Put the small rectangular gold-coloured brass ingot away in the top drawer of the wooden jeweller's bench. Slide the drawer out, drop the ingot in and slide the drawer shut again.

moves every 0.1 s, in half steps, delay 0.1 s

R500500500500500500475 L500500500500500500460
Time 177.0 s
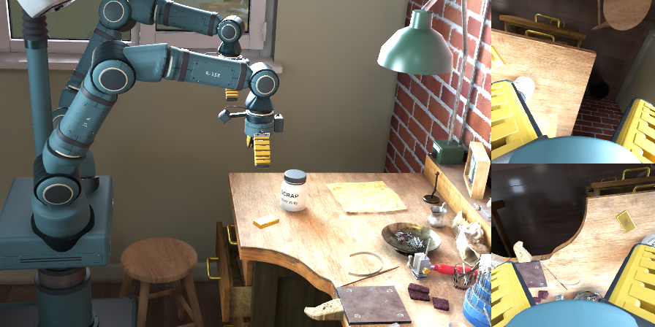C524 R514659625500600500485500599087e431602611 L494654730500600500486500599087e410600744

R501506506500498500500 L496518501503498493460
R503514514500496500500 L490544502505496485460
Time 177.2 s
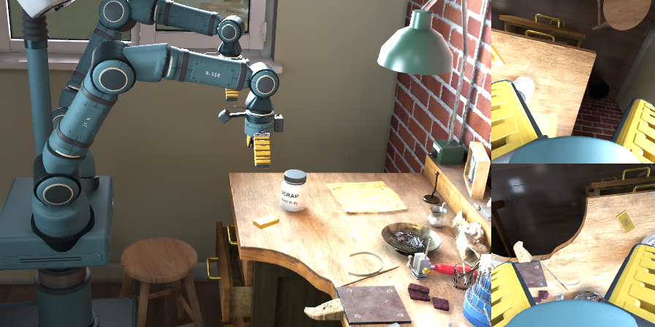C524 R514659625500600500485500599087e431602611 L494654730501600500485500599087e410600744

R503524524500492500500 L484576501505494475460
R504530532500488502500 L480600502503492465461
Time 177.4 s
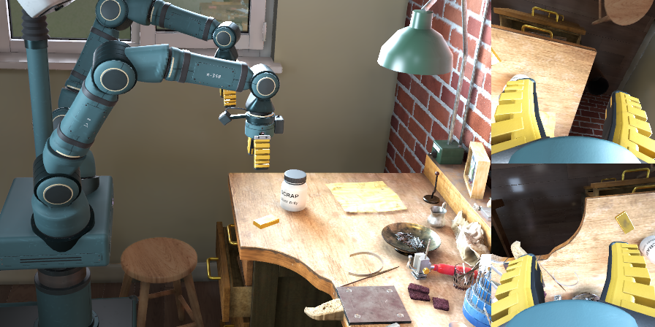C524 R514661627500600500482500598064e432602612 L492662730510599503483499599049e406598745

R505538538498484502500 L476614501498490460500
R506544544498484500500 L474618501490490459500
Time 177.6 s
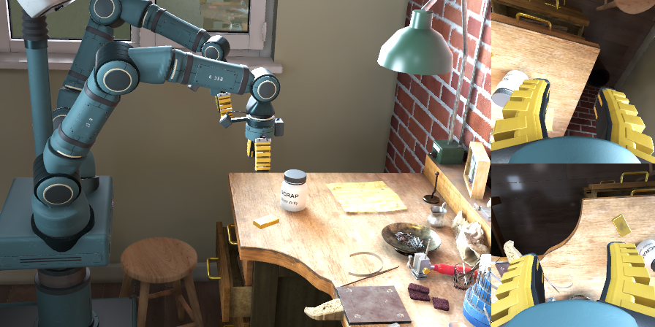C524 R515665631499600500477500597063e434603613 L490674730524597504480501598033e401597746

R507548548500484500500 L474618501481490465500
R509546545500484500500 L476614501474490468500
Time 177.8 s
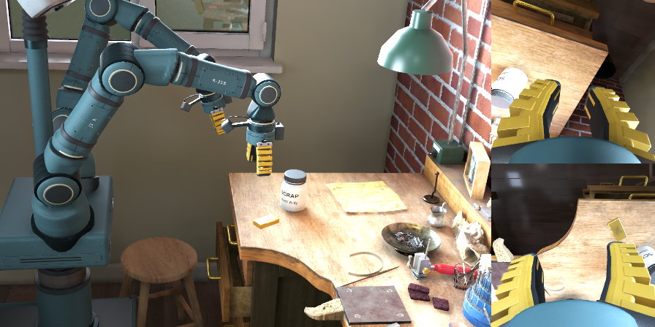C524 R515669635499600499473501596063e435604614 L488683730534594501478507597029e399597747

R509548545500482500500 L475620497467490474500
R507548546500482500500 L477620496459488477500
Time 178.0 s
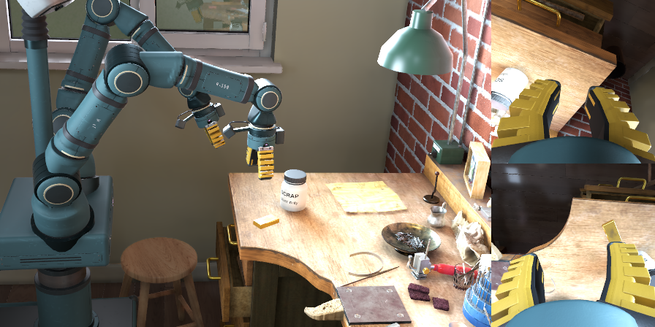C524 R516674640499600499467501594063e437605616 L485695730544590493475520595029e400598748

R506546544500484500500 L481612496454486484500
R507540539500488500500 L488598492455486488500e564560569
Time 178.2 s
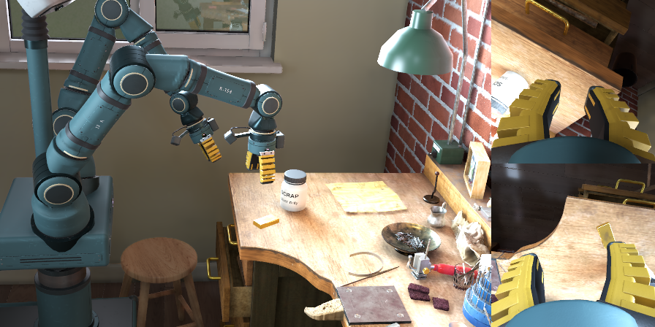C524 R517679644499600499461501592063e440606618 L483708730551584482473535590029e405600750

R507538535500488500500 L492594489453488491500e567574575
R507542535500486500500 L494594481450490493500e571592582
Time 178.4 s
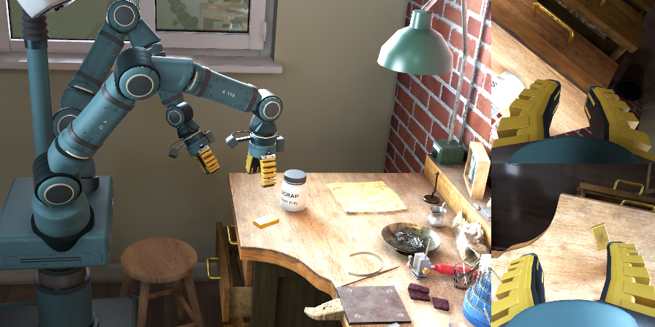C524 R517683648499600499457501590063e442608620 L482718729555579471471550581029e411606758

R507548539502486500500 L498594480444488494500e567614595
R508550543502486500500 L503594475440488493500
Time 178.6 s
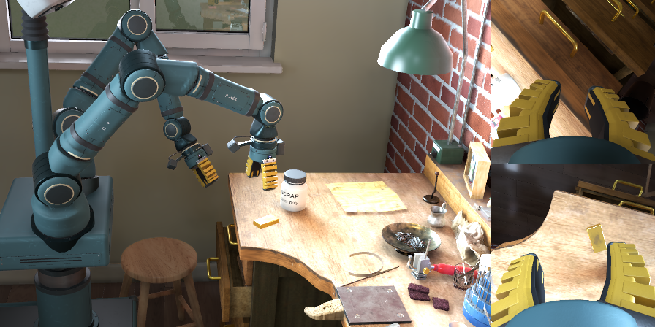C524 R518689653499600499451500587063e446610623 L481730726558569456468569566029e422621771

R508550543500486500500 L510586470441492491500
R507550539502486498500 L519576460441498489500
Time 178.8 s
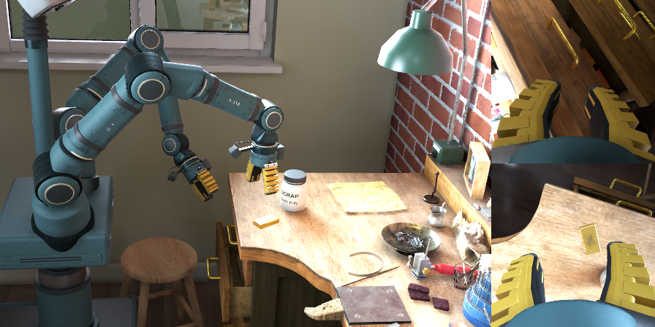C524 R519693657499600499448500585063e448611624 L482737724561560448468579553029e425628776

R507552537502486498500 L526570454441502487500
R506548531502488500500 L532558453444504484500e524666542
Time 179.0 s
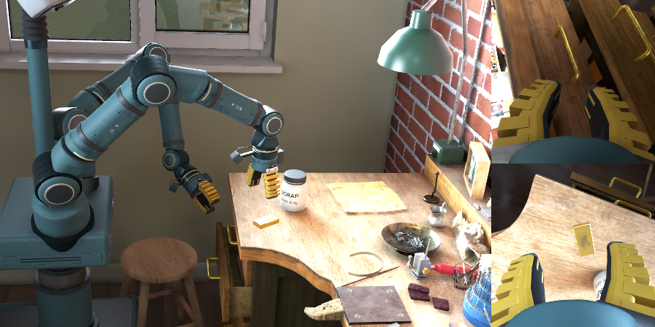C524 R520698661500600500444500583063e450614626 L484744719563545437472589535029e429645784

R507544525500490500500 L536546452448506481500e526646518
R507534515 L531530458458508484500
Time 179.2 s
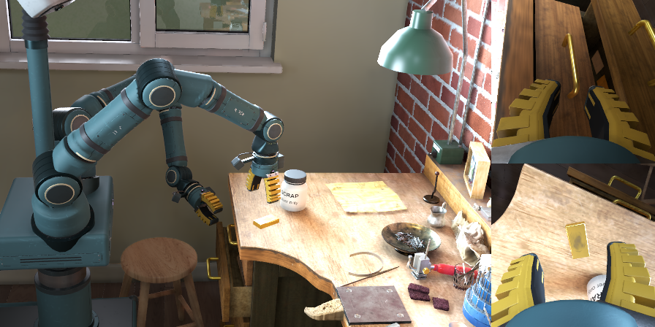C524 R520703664500600500440500580063e453616628 L487750714564527429477596516029e432662789

R504524509500496500500 L524518467469508486500
R501512504 L513508485484504491500
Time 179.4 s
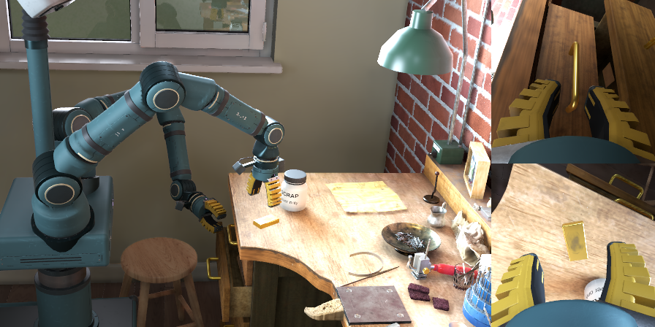C524 R521707666500600500439500579063e455618630 L490753710563513424483599503029e434675789

hold
hold
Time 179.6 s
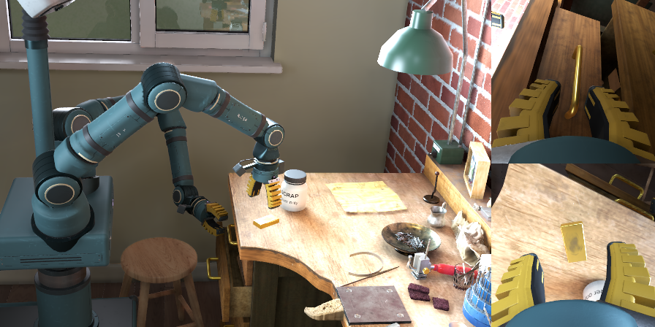C524 R521708666499600500438500579063e456619630 L491753709563507422486599498029e435680789

R505516505 L510504490
R512536510 L520510478
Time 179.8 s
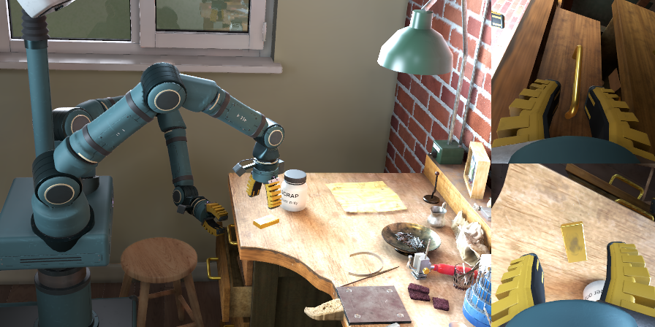C524 R521708666500600500438500579063e456619630 L491753709563507422486599498029e435680789

R516558511 L530512464
R516564509 L533510459
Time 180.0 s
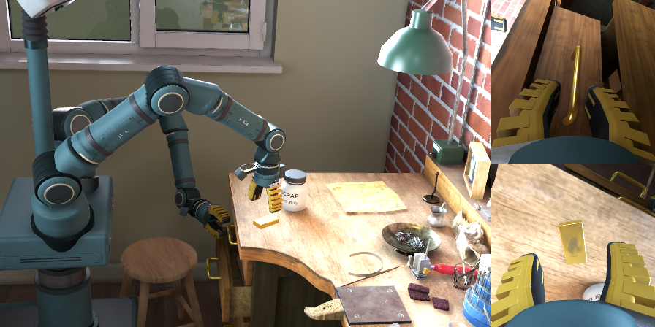C524 R523713667500600500438500579063e458621631 L494754706563507422486599498029e437682787

R509556506 L530506464
R505542503 L523502473
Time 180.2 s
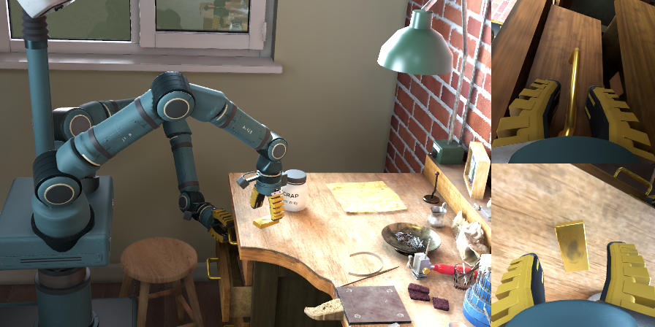C524 R524721668499600500438500579063e462627634 L498755700563507422486599498029e441685783

R502530500 L517502481
R500524500 L511500484
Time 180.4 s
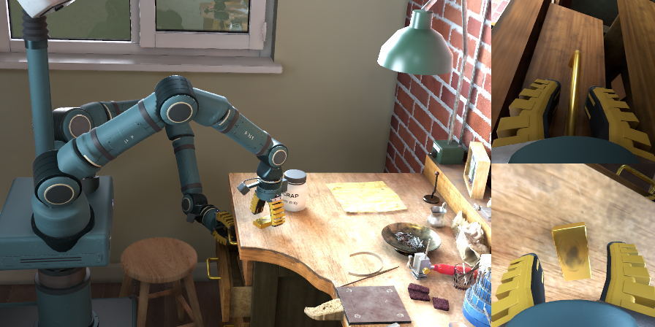C524 R525724668499600500438500579063e463628634 L500756698563508422486599498029e443686782

L506500491
hold
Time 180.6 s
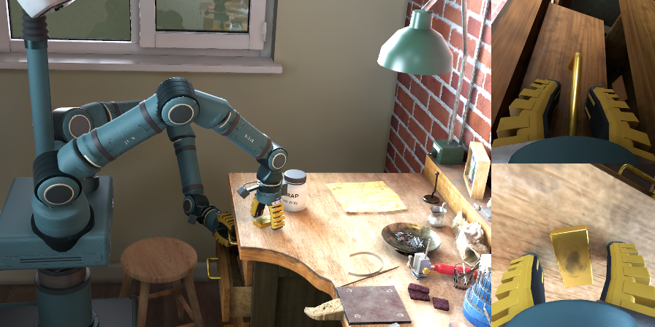C524 R525726668499600500438500579063e464629635 L501756697563508422486599499029e443686781

R500498500
L500500500
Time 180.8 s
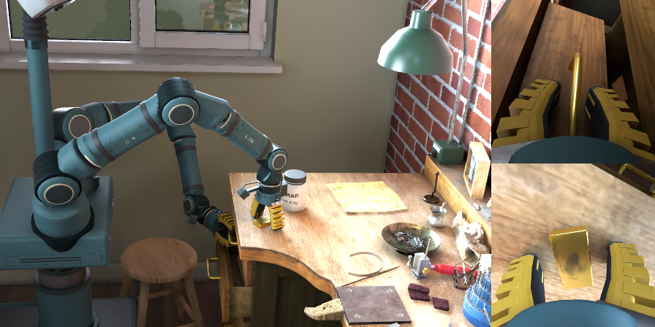C524 R525726668500600500438500579063e464629635 L501755697563508422486599499029e443686781

R500500500500498500461 L500500500500500500470
hold
L500500500
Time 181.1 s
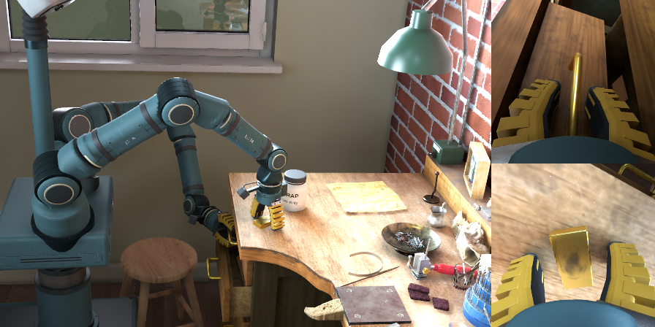C524 R525726668500600500438500578063e464629635 L501756697563508422486599499029e443686781

hold
hold
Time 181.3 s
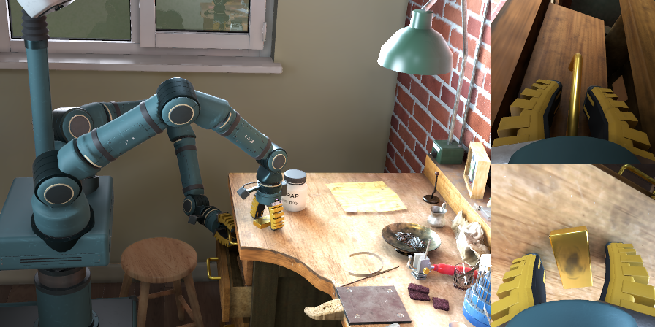C524 R525726668500600500438500578053e464629635 L501755697563508422486599499018e443686781

hold
hold
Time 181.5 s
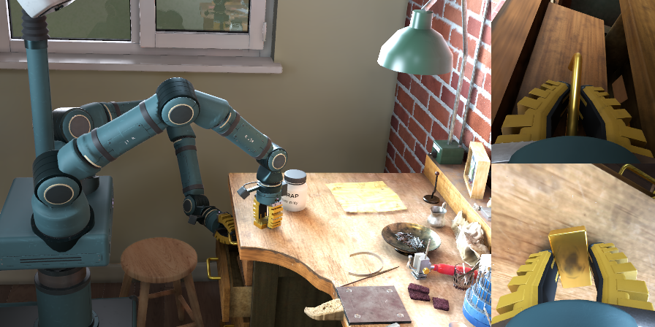C524 R525725668500600500438500578033e464629634 L501756697563508423486599499007e443686781

hold
R498498500 L485500497
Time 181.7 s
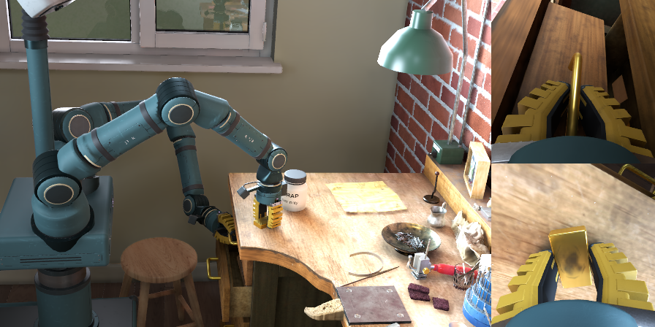C524 R525725668500600500438500578033e464629635 L501756697563508423486599499007e443686781

R498490500500500500490 L467500496
R496480501 L440500493
